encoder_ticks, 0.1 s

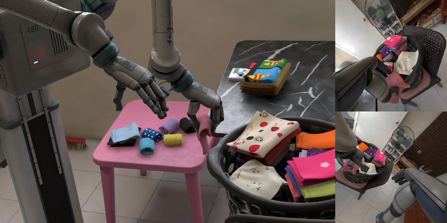R joints 151 20 39 117 -67 -32 62, 499 0 980, 0 0 -100, 89 46 0, 93, tips 15 -10 122, 21 103 119, 4 105 123, -13 105 119, -28 101 98. L joints 140 17 16 122 57 52 -61, 503 211 823, -1 1 -100, -80 -60 1, 19, tips 16 -25 122, 22 -60 122, 4 -58 123, -13 -53 119, -27 -55 107. Torso joints 751. Camera 1349 -661 1549, -66 58 -48, 69 72 -9
3766,2278,2491,3381,1284,1682,2754,93,15,-10,122,21,103,119,4,105,123,-13,105,119,-28,101,98,3637,2238,2231,3438,2700,2637,1358,19,16,-25,122,22,-60,122,4,-58,123,-13,-53,119,-27,-55,107,751

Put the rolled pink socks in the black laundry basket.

3766,2278,2491,3380,1285,1682,2754,93,15,-10,122,21,103,119,4,105,123,-13,105,119,-28,101,98,3597,2256,2217,3355,2678,2545,1287,4,15,-28,121,22,-59,121,4,-57,123,-13,-53,119,-27,-55,107,751
